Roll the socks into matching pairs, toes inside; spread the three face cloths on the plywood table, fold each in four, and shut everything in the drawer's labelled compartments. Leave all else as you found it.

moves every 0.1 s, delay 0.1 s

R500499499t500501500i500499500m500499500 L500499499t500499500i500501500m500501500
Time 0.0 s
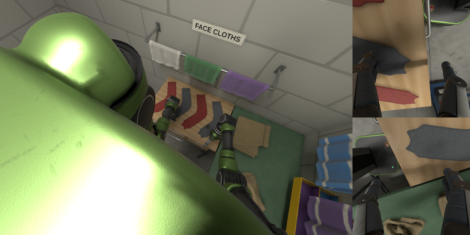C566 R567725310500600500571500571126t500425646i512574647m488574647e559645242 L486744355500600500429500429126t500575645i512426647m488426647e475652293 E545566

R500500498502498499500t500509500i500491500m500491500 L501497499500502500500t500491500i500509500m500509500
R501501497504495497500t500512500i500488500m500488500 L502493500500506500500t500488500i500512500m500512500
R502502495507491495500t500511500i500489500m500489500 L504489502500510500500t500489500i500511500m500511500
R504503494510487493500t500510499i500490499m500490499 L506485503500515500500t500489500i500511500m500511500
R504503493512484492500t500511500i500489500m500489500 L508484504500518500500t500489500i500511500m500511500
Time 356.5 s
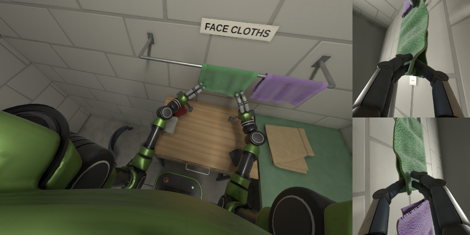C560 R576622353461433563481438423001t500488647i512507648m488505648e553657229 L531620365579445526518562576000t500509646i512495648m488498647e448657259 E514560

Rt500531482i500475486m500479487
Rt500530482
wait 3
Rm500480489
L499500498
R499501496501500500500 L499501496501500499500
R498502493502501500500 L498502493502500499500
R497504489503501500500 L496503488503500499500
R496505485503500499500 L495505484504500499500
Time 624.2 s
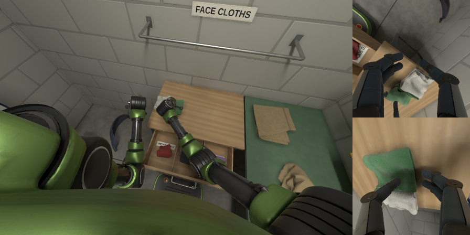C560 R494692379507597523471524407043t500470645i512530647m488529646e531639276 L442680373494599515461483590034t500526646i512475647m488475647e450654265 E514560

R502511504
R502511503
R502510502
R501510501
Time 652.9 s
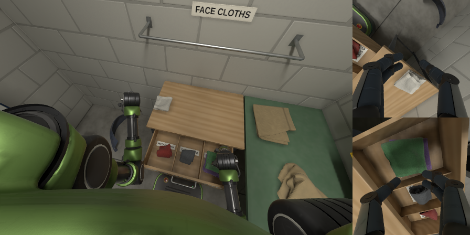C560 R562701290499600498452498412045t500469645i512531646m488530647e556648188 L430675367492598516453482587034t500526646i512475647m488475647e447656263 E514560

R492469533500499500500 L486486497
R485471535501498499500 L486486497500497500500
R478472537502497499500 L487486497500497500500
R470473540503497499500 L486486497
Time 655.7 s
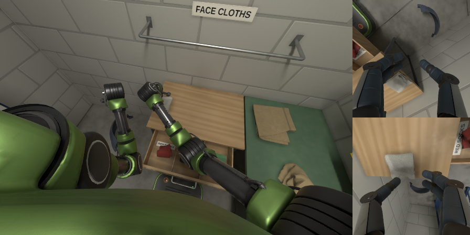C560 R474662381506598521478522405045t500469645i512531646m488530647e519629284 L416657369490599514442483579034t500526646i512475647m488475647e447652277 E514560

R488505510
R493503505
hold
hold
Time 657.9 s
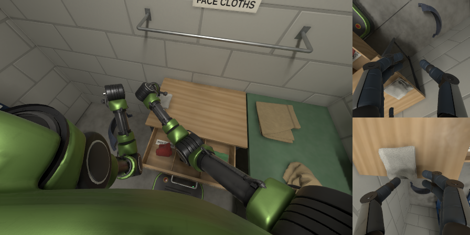C560 R472670384505597523480524405045t500469645i512531646m488530647e519627286 L418663368490599514441483579034t500526646i512475647m488475647e451655274 E514560

R501525499e500526501 L501525498e500527500
R501526499e500526501 L501525499e500527501
R501523499e499526501 L501523499e500527502
R501517499e499523501 L501517499e499524505
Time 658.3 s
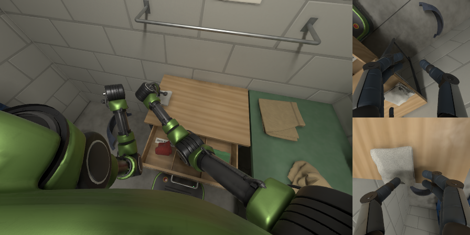C560 R472670380505597523479524405045t500469645i512531646m488530647e518627282 L418662364490599514441483579034t500526646i512475647m488475647e450655270 E514560

L500509499
hold
hold
hold
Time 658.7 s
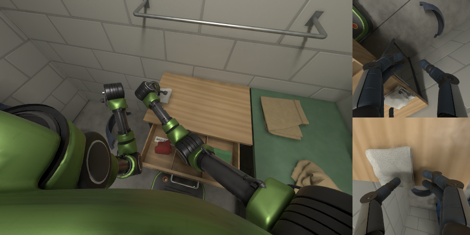C560 R467663385505597523480524405045t500469645i512531646m488530647e513623287 L413656369490599514441483579034t500526646i512475647m488475647e445651276 E514560

R501503501
R501506503501500500500
R501509506
R502511507
R502512507501500500500
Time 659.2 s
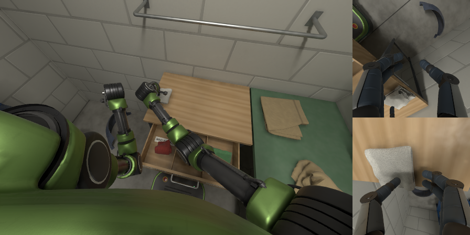C560 R467665386505597524480524405045t500469645i512531646m488530647e513623288 L413656369490599514441483579034t500526646i512475647m488475647e445651277 E514560

R502512506502500500500
R502511504
R501510503
R501510502
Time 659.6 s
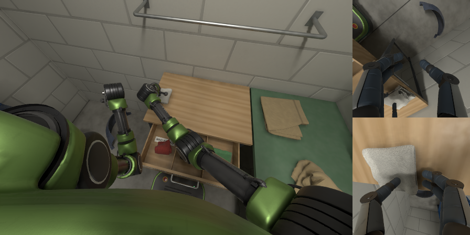C560 R467669388506597525480525405045t500469645i512531646m488530647e513622289 L413656369490599514441483579034t500526646i512475647m488475647e445651276 E514560

R501509502
R501509501
R501508500
R501508500 L501499499
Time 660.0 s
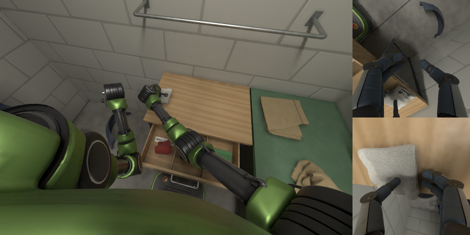C560 R467673389506597525480526406045t500469645i512531646m488530647e513621290 L413656369490599514441483579034t500526646i512475647m488475647e445651276 E514560

R501506499
R501505499
R501503499
hold
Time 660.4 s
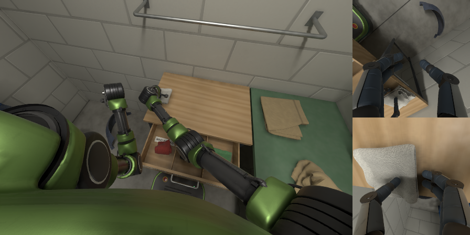C560 R467675390506597525480526406045t500469645i512531646m488530647e513621290 L413656369490599514441483579034t500526646i512475647m488475647e445651276 E514560

hold
hold
R501500500t500505500i500496500m500495500
R502500502
R502500503t500505500i500496500m500495500
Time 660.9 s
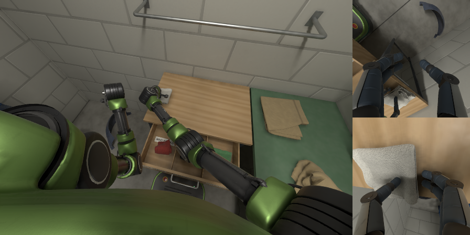C560 R467676390506597525480526406043t500469645i512530646m488529647e513621290 L413656369490599514441483579034t500526646i512475647m488475647e445651277 E514560

R502501503t500505500i500496500m500495500
R502501502t500505500i500496500m500495500
R502501502t500505500i500496500m500495500
R502501502t500505500i500496500m500495500
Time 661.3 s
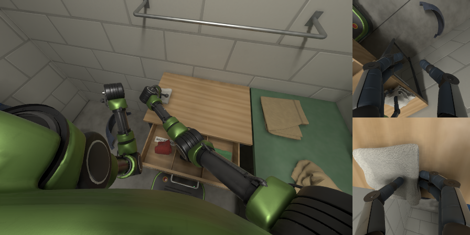C560 R468676391506597525480526406030t500476645i512524646m488522646e513620291 L413656369490599514441483579034t500526646i512475647m488475647e445651277 E514560

R502501502t500505500i500496500m500495500
R502501503t500505500i500496500m500495500
R502502503t500505500i500496500m500495500
R502502503t500505500i500496500m500495500
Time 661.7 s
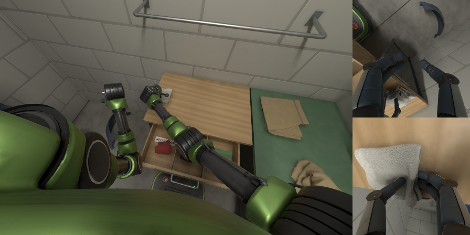C560 R469682386505597526480526406022t500480646i512520646m488518647e514624286 L414661362490599514441483579034t500526646i512475647m488475647e446657270 E514560

R502503502t500505500i500496500m500494500
Rt500506500i500495500m500494500
R501503500i500495500m500494499
Rt500500499i500495500m500493499
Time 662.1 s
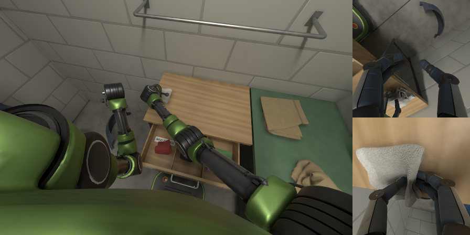C560 R469682388505596526480526406016t500484646i512518647m488515647e513623287 L414661363490599514441483579034t500526646i512475647m488475647e446657270 E514560

Rt500500499i500494500m500493499
Rm500493499
Ri500494499m500493499
Rt500500501i500493499m500493499
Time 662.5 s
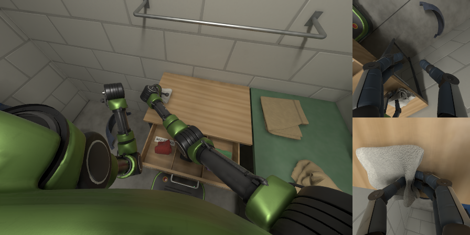C560 R469682388505596526480526406013t500483645i512514647m488511648e513623287 L414661363490599514441483579034t500526646i512475647m488475647e446657271 E514560

Rt500501500i500493499m500492499
Rt500501500m500492499
Ri500493499m500491498
Ri500493499m500497498
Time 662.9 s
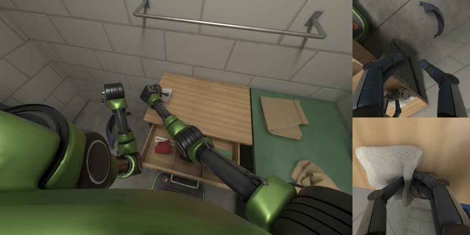C560 R469682388505596526480526406012t500481646i512511647m488508648e513623287 L414661363490599514441483579034t500526646i512475647m488475647e446657271 E514560

Rt500502499i500493499
Ri500492499
Ri500492499
Rt500508498i500493497m500493497
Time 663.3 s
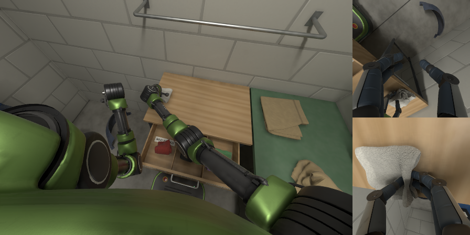C560 R469682388505596526480526406011t500479646i512508648m488508648e513623287 L414661363490599514441483579034t500526646i512475647m488475647e446657270 E514560

Rt500515495i500489494m500488495
Rt500522491i500484491m500483492
hold
hold
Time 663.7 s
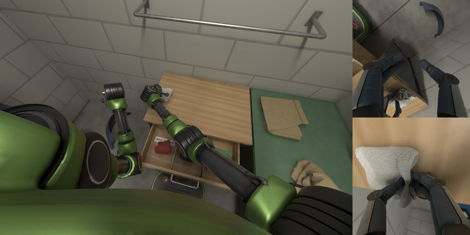C560 R469682388505596526480526406006t500482645i512504647m488505646e513623287 L414661363490599514441483579034t500526646i512475647m488475647e446657270 E514560

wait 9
R502499498
R503496498
R503492497499500501500
R504488497498501501500
R504485497
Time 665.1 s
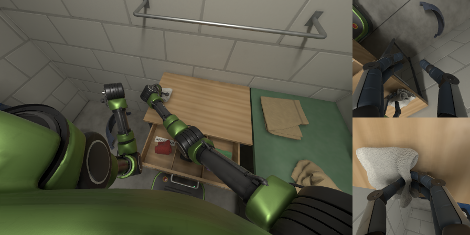C560 R469681387505597525480526406005t500482645i512504647m488505646e514623287 L414661362490599514441483579034t500526646i512475647m488475647e446657270 E514560

R504484498498501500500
R503485497
R503485498
R503488498499500501500
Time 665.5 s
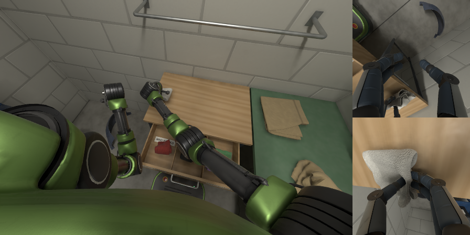C560 R469671393505597523479524405005t500482645i512504647m488505646e513618293 L413656369490599514441483579034t500526646i512475647m488475647e445651277 E514560

R503491498499500501500
R502494498
hold
hold
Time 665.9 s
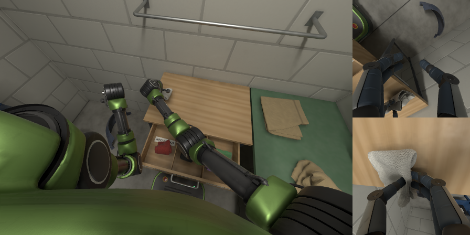C560 R470668393504597522478522405005t500482645i512504647m488505646e514619293 L413656369490599514441483579034t500526646i512475647m488475647e445651276 E514560

hold
hold
hold
R501495499e499493502 L501495499e500496500
R501487499e499486502 L501487499e500489500
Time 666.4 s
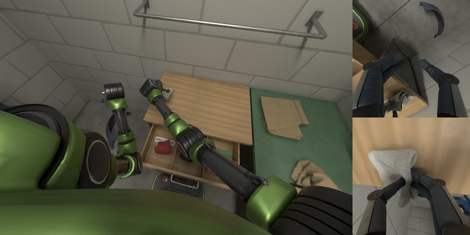C560 R470668393504597522478522405005t500482645i512504647m488505646e514619293 L413656369490599514441483579034t500526646i512475647m488475647e445651276 E514560

R501478499e499477502 L501478499e500480501
R501470499e499472502 L501470499e500474502
R501464499e499469502 L501464498e499471504
R501465499e499469502 L500465498e499471504
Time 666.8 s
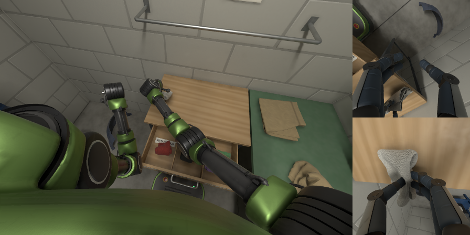C560 R475669388505597522478522405005t500482645i512504647m488505646e519622288 L418657364490598514441483579034t500526646i512475647m488475647e450655272 E514560

R501469498e499470502 L500469499e500472502
R501471498e499470501 L500471499e500472501
R501471498e499470501 L501471499e500472500
R500472499e499469502 L501472499e500472499
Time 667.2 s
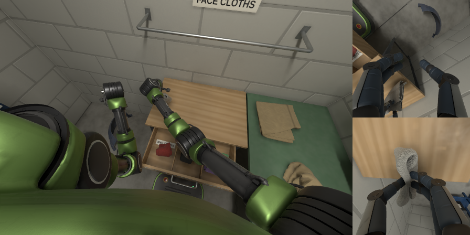C560 R475670392504597522479522405005t500482645i512504647m488505646e519623292 L418658367490599514441483579034t500526646i512475647m488475647e450655276 E514560

R501476499e499469502 L501477498e501473497
R501484499e499477502 L501485499e501480496
Re499487501 Le501489498
hold
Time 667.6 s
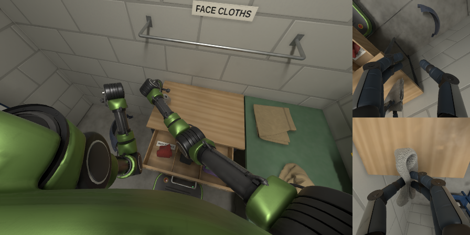C560 R471670391504597522479522405005t500482645i512504647m488505646e516621292 L414658367490599514441483579034t500526646i512475647m488475647e447654275 E514560

hold
hold
R505497495499501500500
R510495491498501500500
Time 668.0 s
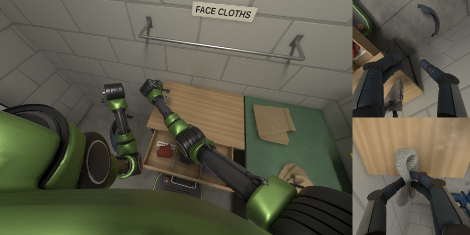C560 R473669393505597522478522405005t500482645i512504647m488505646e516620292 L416657369490599514442483579034t500526646i512475647m488475647e447652276 E514560

R518494486497502501500
R523492483496502501500
R527492481495502501500
R529491480495502501500
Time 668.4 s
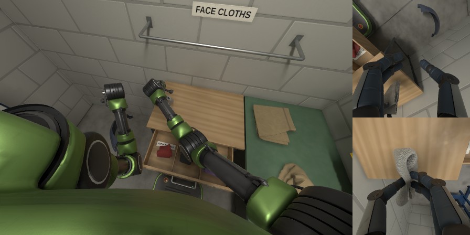C560 R479667388504598518476519405005t500483645i512504647m488505646e519624290 L416657369490599514442483579034t500526646i512475647m488475647e447652276 E514560

R530493479495503501500
R532494478495503501500
R533496478495503501500
R535497477495503501500
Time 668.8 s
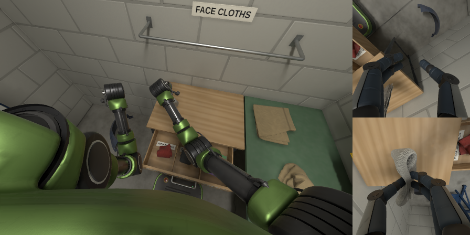C560 R488665382503599512473513405005t500483645i512505647m488505646e525630286 L416657369490599514442483579034t500526646i512475647m488475647e447652276 E514560

R537498476496504501500
R539498476496505501500
R543498475496505501500
R544498474496505501500m500485493
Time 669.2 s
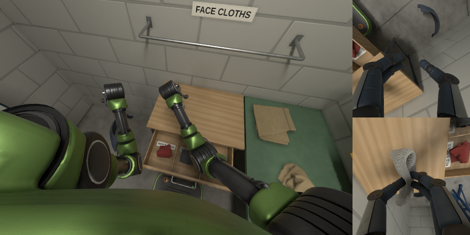C560 R501665374502600508468508406005t500483645i512505647m488505646e532636281 L416657369490599514442483579034t500526646i512475647m488475647e447652276 E514560

R546499473496504501500
R547499473496504502500
R549499473496504502500
R549499473496505501500
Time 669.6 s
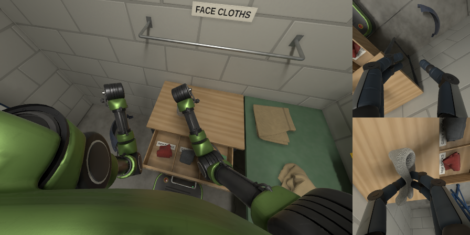C560 R514664367501600504464504407005t500483644i512505647m488505647e539642275 L416657369490599514442483579034t500526646i512475647m488475647e447652276 E514560

R549499472496505501500
R548498472496505501500
R548498471496505501500
R546499471496505501500
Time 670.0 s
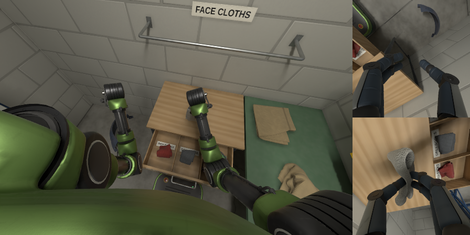C560 R532664356499600499458499409005t500483644i512505647m488505647e546646268 L416657369490599514442483579034t500526646i512475647m488475647e447652277 E514560

R545500471497505501500
R542499471497504501500
R540499471497504501500
R537499470496504501500
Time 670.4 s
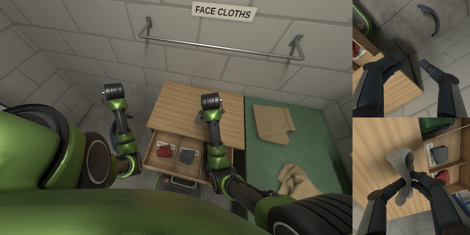C560 R545664348497600496454495411004t500483644i512505647m488505647e552649261 L416657369490599514442483579034t500526646i512475647m488475647e447652277 E514560

R535500468496505502500
R533500467496505502500
R532500465496505502500
R531500463497504501500
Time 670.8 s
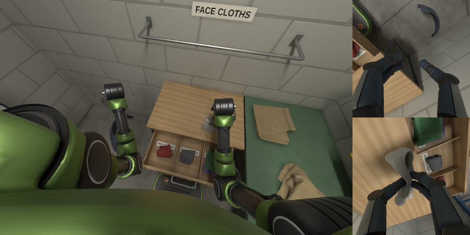C560 R558664337494599491449490414004t500483644i512505647m488505647e556651254 L416657369490599514442483579034t500526646i512475647m488475647e447652277 E514560

R529501461497504502500
R527502460497504502500
R523503461496505502500
R520503463496505501500
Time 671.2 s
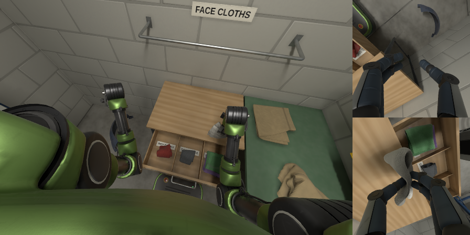C561 R564668321492599489446486417004t500484644i512505647m488505647e555656240 L413660364490599514441483579034t500526646i512475647m488475647e444655272 E514560

R514504467497504501500
R510504470498503501500
R505507472500501500500
R502511474502500498500
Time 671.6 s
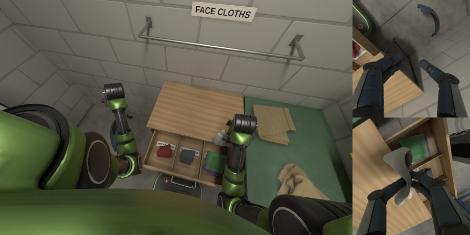C561 R569669308489598486443482420004t500484644i512505647m488505647e555657231 L413660364490599514441483579034t500526646i512475647m488475647e444655272 E514560

R500516476503499497500
R499520478504498497500 L500499498
R499522483504498497500
R499522488505497496500
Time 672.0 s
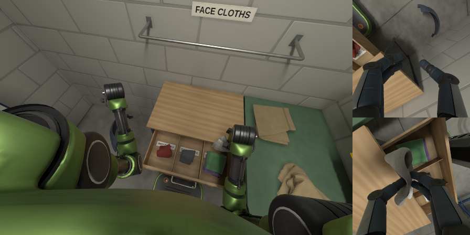C560 R569675301493599489443487419004t500484644i512505647m488505647e553656218 L413660364490599514441483579034t500526646i512475647m488475647e444655272 E514560

R499522493507496496500
R499522495508494495500
R499523496509494495500
R499523497509494495500
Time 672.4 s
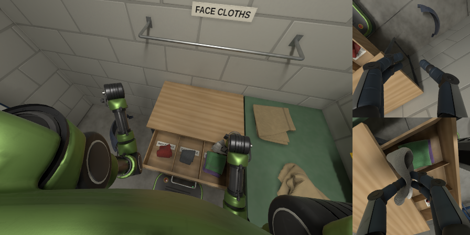C560 R569682299498600496447496415004t500483644i512505647m488505647e552654206 L413660364490599514441483579034t500526646i512475647m488475647e444655272 E514560

R500522497509494495500
R500520498508494496500
R500517498507495496500
R499513499505496497500
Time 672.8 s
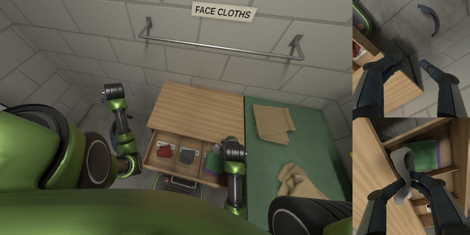C560 R569690299503600505453506412004t500483645i512504647m488504647e552651197 L413660364490599514441483579034t500526646i512475647m488475647e444655272 E514560

R499508499
hold
hold
R500499499501500500500
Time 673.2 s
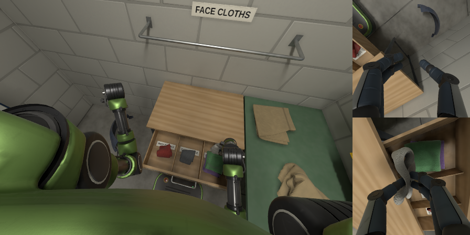C560 R569693299505599509456510411004t500483645i512504647m488504646e552650193 L413660364490599514441483579034t500526646i512475647m488475647e444655272 E514560

hold
hold
hold
R500503499501499500500
R500506500502499499500
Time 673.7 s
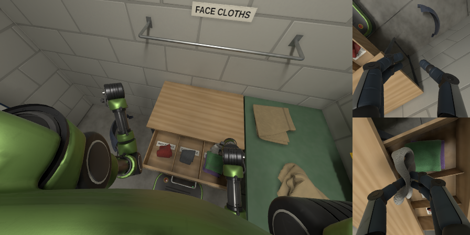C560 R569692299505599509456511411004t500483645i512504647m488504646e552650193 L413660364490599514441483579034t500526646i512475647m488475647e444655272 E514560

R499511501503499499500
R499513501505498498500
R498515500506498497500
R498516498506498497500
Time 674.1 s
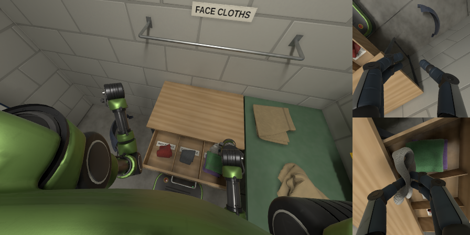C560 R569696299506599512457514411004t500483645i512504647m488504646e552649191 L413660364490599514441483579034t500526646i512475647m488475647e444655272 E514560

R497516496507498497500
R497516493507498497500
R497515492507499497500
R496514490507499497500
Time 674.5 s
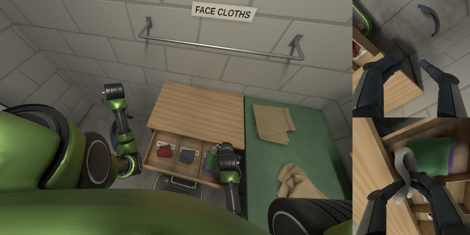C560 R568701299509598520459522411004t500483645i512504647m488504646e554647186 L413660364490599514441483579034t500526646i512475647m488475647e444655272 E514560

R496513490506499498500
R496514489504498499500
R496513490
R496513489502499499500
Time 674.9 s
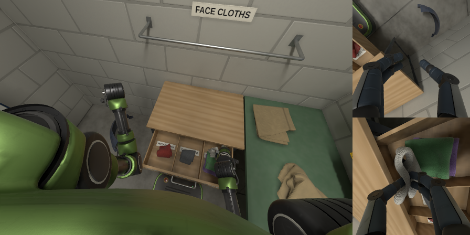C560 R567705296511596526461528412004t500483645i512504646m488504646e556644181 L413660364490599514441483579034t500526646i512475647m488475647e444655272 E514560

R496512489502499499500
R496512488502499499500
R497511488502499499500
R497510489
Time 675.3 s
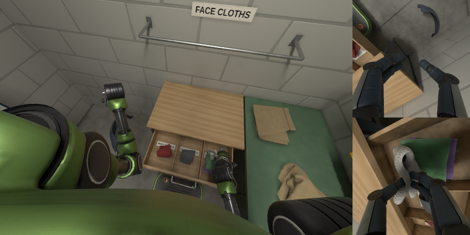C560 R566709293512595528462530413004t500483645i512504646m488504646e558642178 L413660364490599514441483579034t500526646i512475647m488475647e444655272 E514560

R497507491502500499500
R498506492
hold
hold
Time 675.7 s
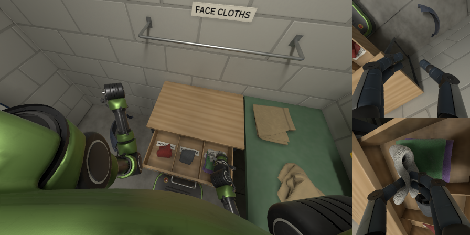C560 R565713290513595530463532413004t500483645i512504646m488504646e561640176 L413660364490599514441483579034t500526646i512475647m488475647e444655272 E514560

R499500499
hold
hold
hold
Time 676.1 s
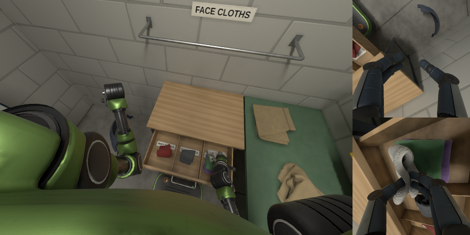C560 R565713289513595530463533413004t500483645i512504646m488504646e562640176 L413660364490599514441483579034t500526646i512475647m488475647e444655272 E514560

R500501497
R499503495
R497506492
R496508490499500500500
R496509488
